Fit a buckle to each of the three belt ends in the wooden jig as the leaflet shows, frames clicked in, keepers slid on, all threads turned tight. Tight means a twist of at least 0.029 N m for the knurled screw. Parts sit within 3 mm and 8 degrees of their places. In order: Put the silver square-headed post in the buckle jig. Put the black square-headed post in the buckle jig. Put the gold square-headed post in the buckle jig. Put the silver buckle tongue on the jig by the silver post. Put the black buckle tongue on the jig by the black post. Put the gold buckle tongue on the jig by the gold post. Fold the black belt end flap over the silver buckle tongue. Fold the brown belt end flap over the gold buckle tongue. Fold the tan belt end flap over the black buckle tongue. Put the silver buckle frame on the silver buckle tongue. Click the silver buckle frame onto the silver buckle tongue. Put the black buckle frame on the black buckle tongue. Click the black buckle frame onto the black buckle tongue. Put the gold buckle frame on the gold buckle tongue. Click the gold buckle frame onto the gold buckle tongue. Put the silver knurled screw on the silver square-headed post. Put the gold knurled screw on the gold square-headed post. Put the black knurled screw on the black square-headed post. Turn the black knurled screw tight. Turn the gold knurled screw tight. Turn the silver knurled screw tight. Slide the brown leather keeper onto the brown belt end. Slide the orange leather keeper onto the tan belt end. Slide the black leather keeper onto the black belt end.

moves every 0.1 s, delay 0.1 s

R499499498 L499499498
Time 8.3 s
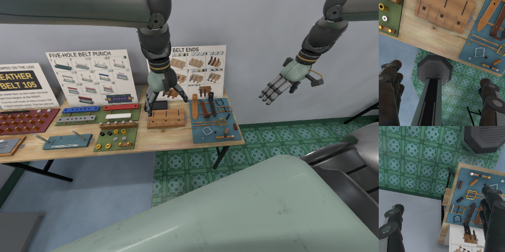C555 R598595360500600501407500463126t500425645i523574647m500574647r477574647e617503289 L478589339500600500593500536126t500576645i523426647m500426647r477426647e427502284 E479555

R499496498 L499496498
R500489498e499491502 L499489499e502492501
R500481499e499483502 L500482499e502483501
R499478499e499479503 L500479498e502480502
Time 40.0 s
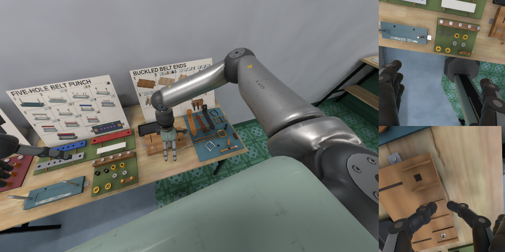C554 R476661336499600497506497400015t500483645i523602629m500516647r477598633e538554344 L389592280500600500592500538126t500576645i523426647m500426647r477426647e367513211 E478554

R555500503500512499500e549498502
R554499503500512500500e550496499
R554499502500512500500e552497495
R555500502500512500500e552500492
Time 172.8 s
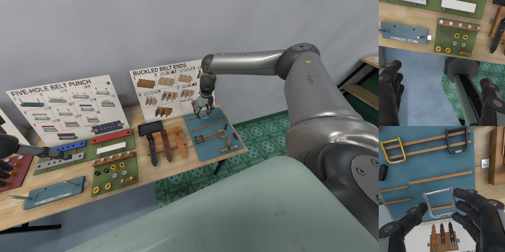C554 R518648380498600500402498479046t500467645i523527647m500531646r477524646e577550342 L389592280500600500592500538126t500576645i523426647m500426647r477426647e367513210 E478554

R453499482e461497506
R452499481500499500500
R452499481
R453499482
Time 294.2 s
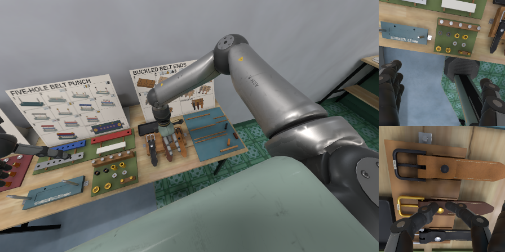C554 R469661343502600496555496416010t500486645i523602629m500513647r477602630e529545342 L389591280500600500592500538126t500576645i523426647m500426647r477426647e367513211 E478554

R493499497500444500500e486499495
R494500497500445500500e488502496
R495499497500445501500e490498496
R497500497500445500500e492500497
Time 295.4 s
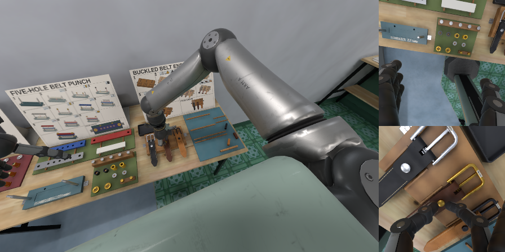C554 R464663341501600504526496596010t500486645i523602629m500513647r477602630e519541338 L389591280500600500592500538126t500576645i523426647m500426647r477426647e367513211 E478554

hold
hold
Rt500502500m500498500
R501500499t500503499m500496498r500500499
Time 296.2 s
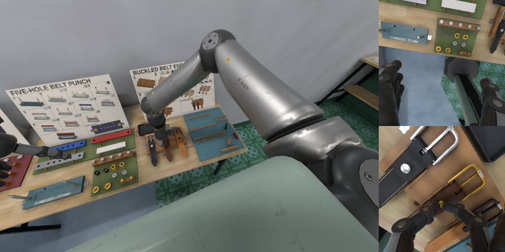C554 R464663341502600504533496594004t500488644i523600631m500510646r477599632e519541338 L389591280500600500592500538126t500576645i523426647m500426647r477426647e367513211 E478554

R501500500500543500500i500495504r500497502
R501500500500553500500i500494505m500497499r500498502
R501500499500557500500i500494505
R501500499501558500500i500493505r500501499
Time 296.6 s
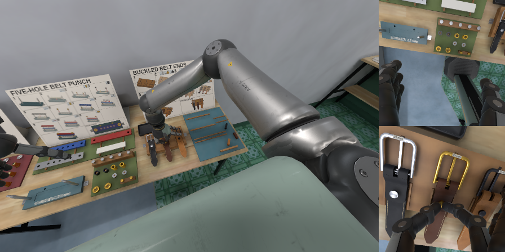C554 R464663341504600501585496553000t500490644i523596635m500508645r477594637e522547340 L389591280500600500592500538126t500576645i523426647m500426647r477426647e367513211 E478554

R501501499501558500500i500497502
R501501499500558500500i500500499
R500500499500558500500i500499500
R501500499500558500500i500497502
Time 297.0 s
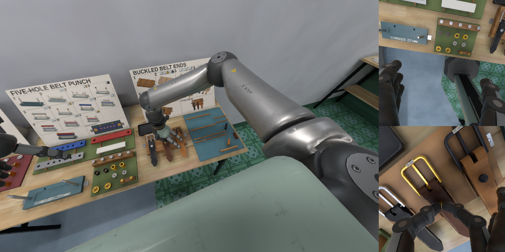C554 R464663341504600498595496468000t500490644i523592637m500508645r477591638e525555341 L389591280500600500592500538126t500576645i523426647m500426647r477426647e367513211 E478554

R501500499500559501500i500497502e510515502
R501501499501559500500
R500501499500558500500
R500500499500557500500
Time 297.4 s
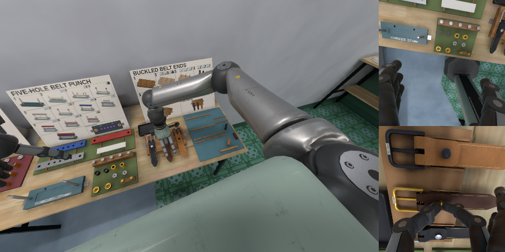C554 R464664341501600496535496407000t500490644i523589639m500508645r477591639e530562342 L389591280500600500592500538126t500576645i523426647m500426647r477426647e367513211 E478554

R501500499500558500500e509515500
R501501499500558500500e506505501
R502501499500558500500
R501500499500558500500
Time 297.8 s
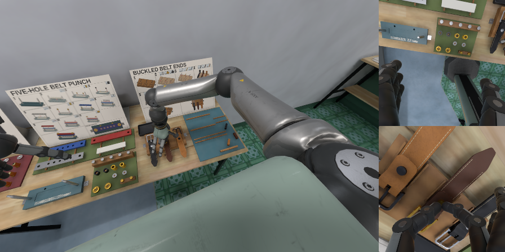C554 R464664341497600496451495413000t500490644i523589639m500507645r477591639e534567342 L389591280500600500592500538126t500576645i523426647m500426647r477426647e367513210 E478554

R501500499500556500500e504509499
R501501499500555500500e501500500
R501501498501555500500
R501500498500555500500e499500500
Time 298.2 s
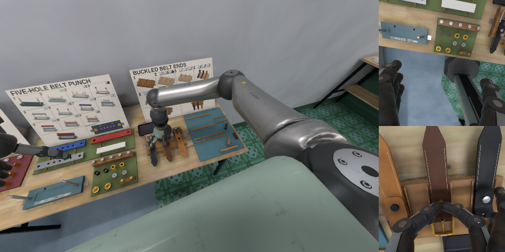C554 R464664341495600500402496480000t500490644i523589639m500507645r477591639e536570342 L389591280500600500592500538126t500576645i523426647m500426647r477426647e367513211 E478554

R501500498500556500500e497498500
R501501498500555500500e496496500
R501501498500556500500e494497499
R500501499500555500500e494497499
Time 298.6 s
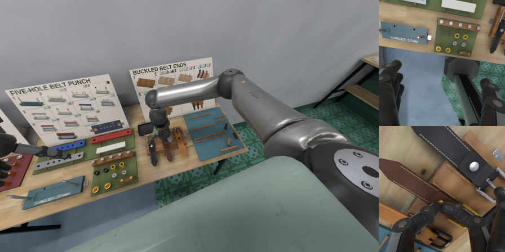C554 R464663341497600503420496559000t500490643i523589639m500507645r477591639e536569342 L389590280500600500592500538126t500576645i523426647m500426647r477426647e367513210 E478554

R500501499500540500500
R500500498500519500500
hold
R501501499
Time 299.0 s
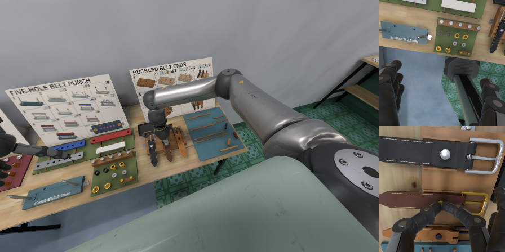C554 R464663341499600504456496590000t500491643i523589639m500507645r477591639e534568342 L389590280500600500592500538126t500576645i523426647m500426647r477426647e367513211 E478554

hold
R501500499i500502499m500499500r500504497
R500499498t500498501i500507495m500502501
R500498499500485501500t500495501i500512492m500505501r500509492
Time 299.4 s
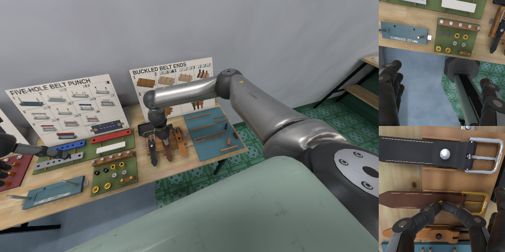C554 R464663341499600504456496590000t500491643i523590639m500507645r477591638e534569342 L389590280500600500592500538126t500576645i523426647m500426647r477426647e367513211 E478554

R501499499500463501500i500512491m500506501
R502499500500450500500t500495501m500505501e500487502
R502499499500446500500r500505496
R501498500500446500500t500499501
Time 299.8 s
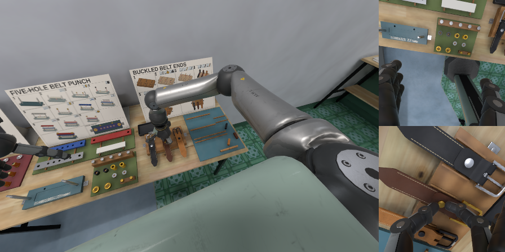C554 R464663341497600502415496553009t500486644i523602630m500513646r477595635e535566343 L389590280500600500592500538126t500576645i523426647m500426647r477426647e367513210 E478554

R502499500500446500500e497486501
R501499500500446501500r500504497
R501499500500445501500r500504496
R501499500500446500500r500504496e491483498
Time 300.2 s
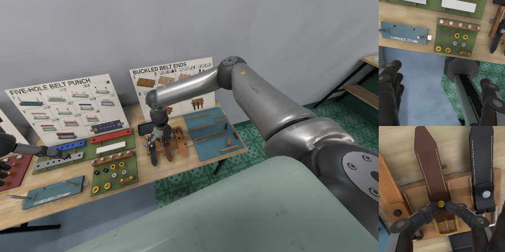C554 R464663341495600499404495474010t500485645i523603629m500513646r477599633e534559343 L389590280500600500592500538126t500576645i523426647m500426647r477426647e367512210 E478554

R501499500500445500500
R501499500500445500500
R501500500500446500500
R502499500500447500500e485484495
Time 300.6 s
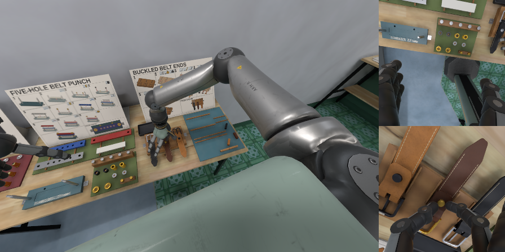C554 R464663341497600496454496411010t500485645i523603629m500513646r477602629e530553343 L389590280500600500592500538126t500576645i523426647m500426647r477426647e367513210 E478554

R502499500500446500500
R501499500500446500500
R501499499500446500500e489493496
R501499499500445500500e492498497
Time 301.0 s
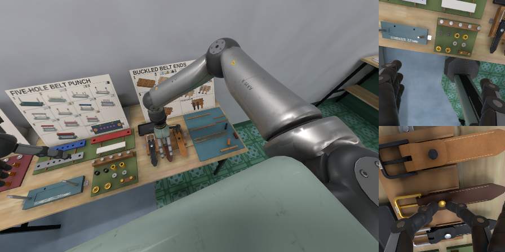C554 R464663341501600496533496406010t500485645i523603629m500513646r477602629e524546340 L389591280500600500592500538126t500576645i523426647m500426647r477426647e367513211 E478554

R501500499500445500500e492500497
R501500500500446500500e494502498
R501499500500446500500
R502499499500445500500e494497497
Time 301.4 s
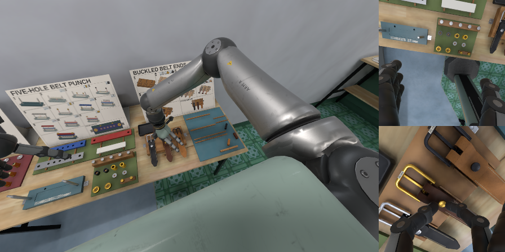C554 R464664341503600498591496460010t500485645i523603629m500513646r477602629e521546339 L389591280500600500592500538126t500576645i523426647m500426647r477426647e367513211 E478554

R501499499500445500500
R501499499499446500500e498497499
R501499499500445500500e501502501
R502500499500446500500e502500501
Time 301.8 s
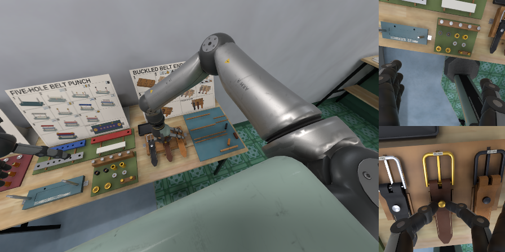C554 R464663341504600501591496540010t500485645i523603629m500513646r477602629e519543338 L389591280500600500592500538126t500576645i523426647m500426647r477426647e367513211 E478554

R502500499500446500500e500500500
R501499499500452500500
R501499499500460500500
R501499499500474500500
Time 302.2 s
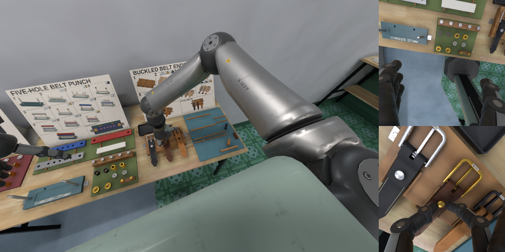C554 R464664341502600504539496592010t500485645i523603629m500513646r477602629e519542338 L389591280500600500592500538126t500576645i523426647m500426647r477426647e367513210 E478554

R501499500500490500500
hold
R502499500
Rt500501500
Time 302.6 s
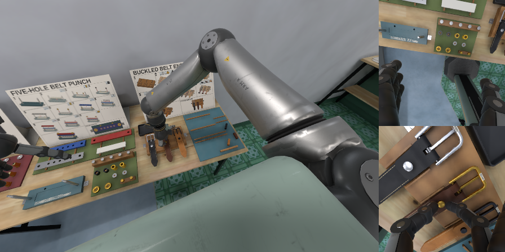C554 R464664341501600504524495597010t500485645i523603629m500513646r477602629e518540338 L389591280500600500592500538126t500576645i523426647m500426647r477426647e367513211 E478554

R501499499500500501500m500499500
R501499499t500504498i500499501m500495498r500498502
R502500499500502500500t500502500i500500499m500499500r500501500
R502501499500506500500t500502499m500498499
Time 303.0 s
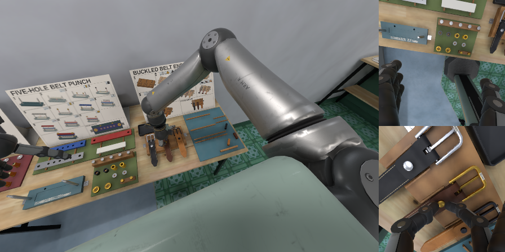C554 R464663341501600504524496597007t500487645i523602630m500511646r477602630e519540338 L389591280500600500592500538126t500576645i523426647m500426647r477426647e367513211 E478554

R501501499500514500500t500503499i500498502m500497499r500496503
R501500499500524500500i500498502
R501500499500537501500i500497502m500497499r500495504
R501500500500550501500i500497502
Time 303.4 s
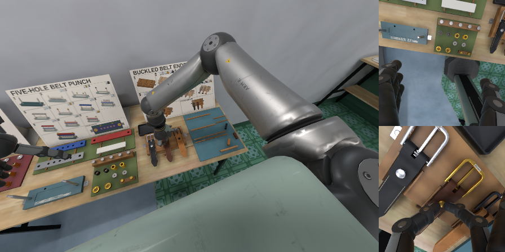C554 R465664341502600504550496587003t500489644i523599633m500510645r477596635e520543338 L389591280500600500592500538126t500576645i523426647m500426647r477426647e367513211 E478554

R501500500500557500500r500501499
R501500499500558500500i500495503m500498500r500502499
R501500499500558500500t500501500i500494504
R501500499499558500500i500494504
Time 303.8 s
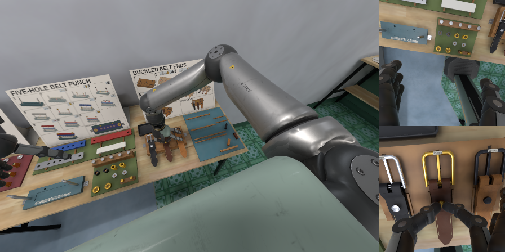C554 R464664341503600501598497520001t500490644i523594636m500508645r477593637e523550340 L389591280500600500592500538126t500576645i523426647m500426647r477426647e367513211 E478554

R501500499500559500500t500501500r500501499
R501500499500558500500
R501500499500558500500r500499501
R501500499500558500500r500498502e509515501
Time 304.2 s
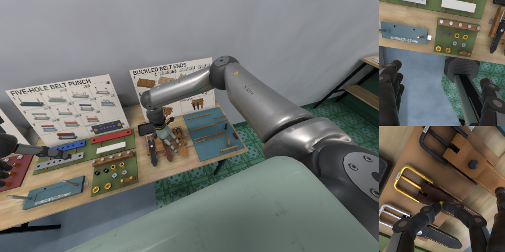C554 R464664341502600497578496438000t500490644i523589639m500508645r477595636e528558342 L389591280500600500592500538126t500576645i523426647m500426647r477426647e367513211 E478554

R501500499500558500500
R501500499500558500500r500500499
R501500499500558500500m500498499r500501499
R502500499500558500500t500501500r500501499e507510500
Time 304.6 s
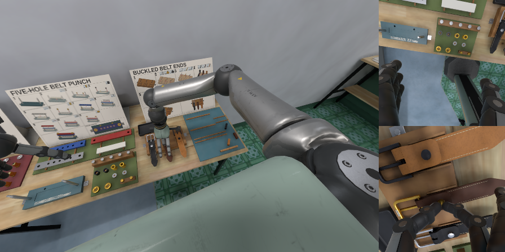C554 R464664341499600496502496400000t500490644i523589639m500508645r477593637e532565342 L389591280500600500592500538126t500576645i523426647m500426647r477426647e367513210 E478554

R502501499500558500500r500496502e506502501
R501501498500558500500t500502500r500496502
R501500498499557500500r500496502
R501501498499557501500t500501500e504507499
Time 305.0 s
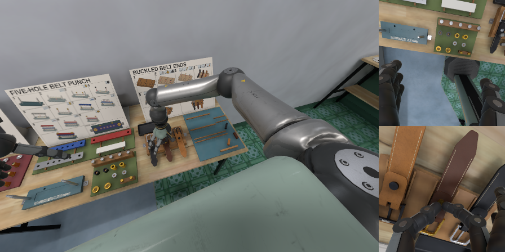C554 R464663341496600498425496434000t500490644i523589639m500507645r477590638e535568343 L389590280500600500592500538126t500576645i523426647m500426647r477426647e367513210 E478554

R501501498500556500500i500501500m500499500e501502499
R501501498500555500500i500502499m500500501r500502499e498499500
R501501498500555500500t500499500i500503498m500501500r500503498e498500500
R501501498500555500500i500504497m500501501r500505497e497496500
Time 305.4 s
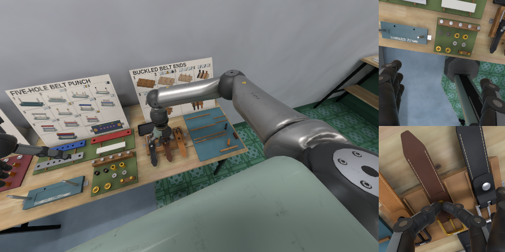C554 R464663341495600501401495513000t500491644i523591639m500508645r477590638e537569342 L389591280500600500592500538126t500576645i523426647m500426647r477426647e367513211 E478554

R500501498500556500500t500498501i500505496r500505497e496498499
R500500498500556500500t500500501i500505496r500505497e494496499
R500501498500548500500i500502498m500499500r500502499
R501501499500527500500t500499500m500499500
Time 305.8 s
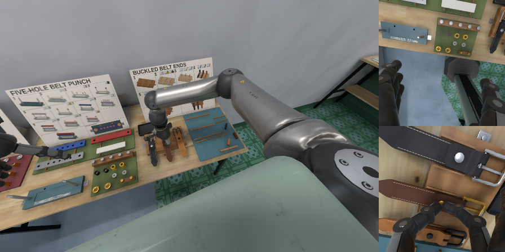C554 R464664341497600504443495582000t500490644i523596635m500508646r477596635e535568342 L389591280500600500592500538126t500576645i523426647m500426647r477426647e367513211 E478554

Rt500499500m500500501
Ri500501500
Ri500502499m500501500r500501499
R501500499t500499500m500501500r500502498
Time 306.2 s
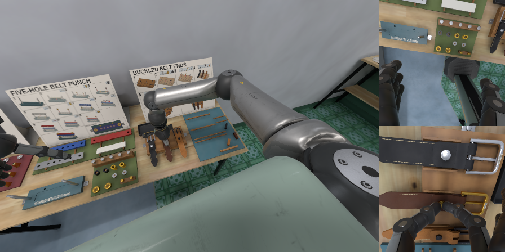C554 R464664341498600504456495590001t500490644i523597634m500508646r477596635e534569342 L389591280500600500592500538126t500576645i523426647m500426647r477426647e367513211 E478554

R501499499t500498500i500502498m500502500r500503497
R501498499500493500500t500496501i500504496m500504501r500505496
R501498499500473501500t500496501i500505496m500504501r500505496e500491502
R502499500500454501500r500504497
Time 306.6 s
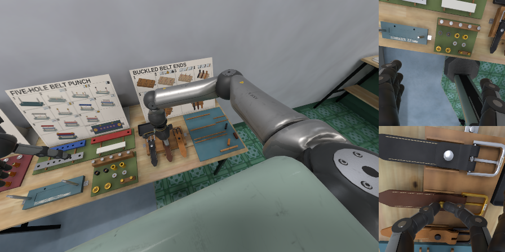C554 R464663341498600504448496585005t500488644i523599632m500510646r477600631e534569342 L389591280500600500592500538126t500576645i523426647m500426647r477426647e367513210 E478554

R502499500500446500500
R502499500500446500500m500501500e497487501
R500499500500445500500t500499500m500501500
R501499500500446500500
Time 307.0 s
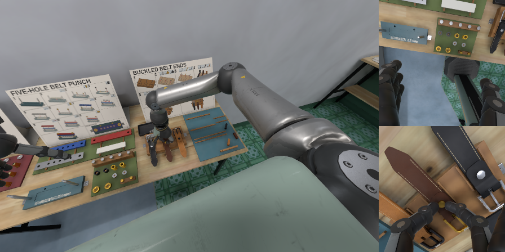C554 R464664341495600501403495522009t500486645i523603629m500513646r477603629e535564343 L389591280500600500592500538126t500576645i523426647m500426647r477426647e367513210 E478554

R501499500500446500500e495486500
R501499500500446501500
R502499499500446500500e490485499
R502499500500446500500
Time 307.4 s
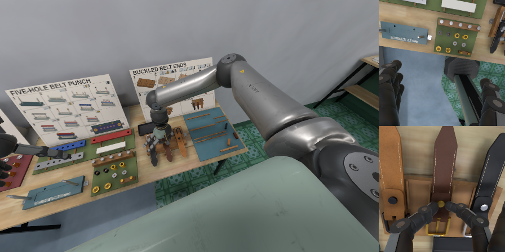C554 R464663341495600498418495444010t500485645i523602629m500513647r477603629e533557343 L389591280500600500592500538126t500576645i523426647m500426647r477426647e367513210 E478554

R501499500500445500500
R501499500500446500500e486485496
R501499500500446500500
R501499500500445501500e484482494
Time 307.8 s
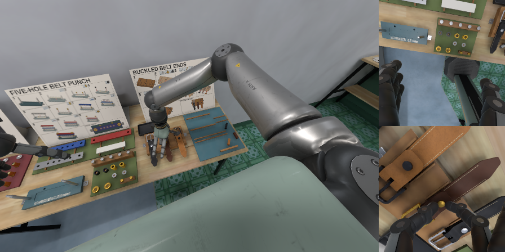C554 R464663341499600496485496401010t500485645i523602629m500513647r477603629e528550342 L389590280500600500592500538126t500576645i523426647m500426647r477426647e367513210 E478554

R501499499500445501500e487487495
R501499499500446500500e490494496
R501500499500446500500e492502497
R501499500500446500500e494501498
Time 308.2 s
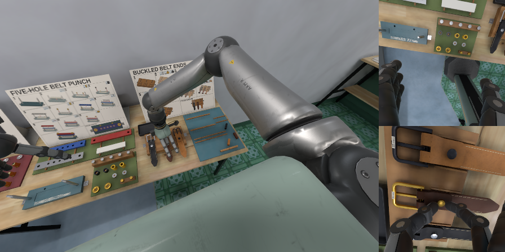C554 R464663341502600496562496422010t500485645i523602629m500513647r477603629e523545340 L389590280500600500592500538126t500576645i523426647m500426647r477426647e367512211 E478554

R501499500500446500500e494498498
R502500499501445500500e495500498
R501499499501445501500
R501499499500446500500e496497498
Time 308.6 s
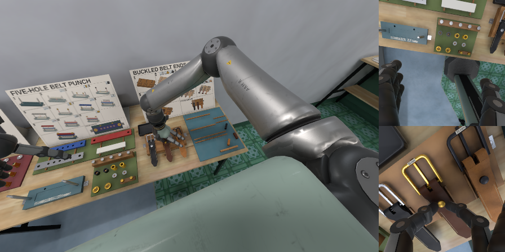C554 R464664341503600499600496492010t500485645i523602629m500513647r477603629e521545339 L389591280500600500592500538126t500576645i523426647m500426647r477426647e367513211 E478554

R501498499500446500500e498499499
R502500499500446500500e500499500
R501499500500446500500e502500501
R502499499500448500500
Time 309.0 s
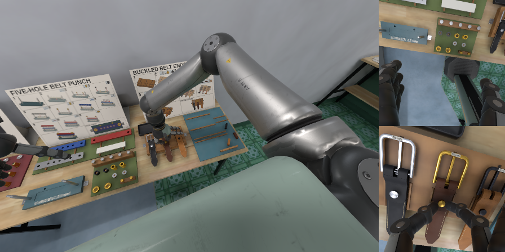C554 R464663341503600503574496568010t500485645i523602629m500513647r477603629e520543338 L389590280500600500592500538126t500576645i523426647m500426647r477426647e367513211 E478554

R502500499500456500500
R501499499500468500500
R501499499500484500500
hold
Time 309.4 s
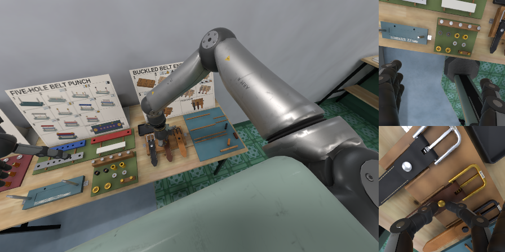C554 R464663341501600504524496597010t500485645i523602629m500513647r477603629e519540338 L389591280500600500592500538126t500576645i523426647m500426647r477426647e367513211 E478554

hold
Rt500502500m500498500
Rt500503499m500496499
R501501499500504500500t500504499i500497503m500494498r500497503
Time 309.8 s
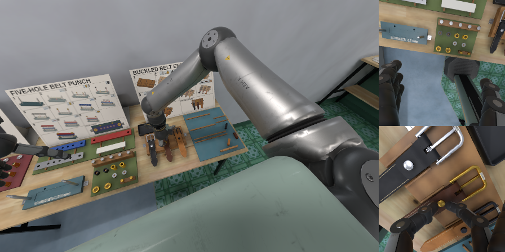C554 R464663341501600504523496597009t500486645i523602629m500513646r477603629e519540337 L389591280500600500592500538126t500576645i523426647m500426647r477426647e367513210 E478554

R501501499500509500500t500500501i500500499m500500501r500500499
R501501500500519500500t500503499i500499501m500497499r500499501
R501500500500530501500i500498502m500496499r500497502
R501500499500542501500i500494505m500495498r500494505
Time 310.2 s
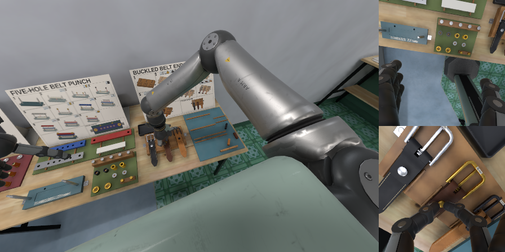C554 R464664341502600503543496590004t500488645i523602630m500510646r477602630e519541338 L389591280500600500592500538126t500576645i523426647m500426647r477426647e367513211 E478554

R501500499500552500500t500503499i500494505
R501501499500558500500r500494505
R500501499500559500500i500496503r500494504
R501500499500558500500
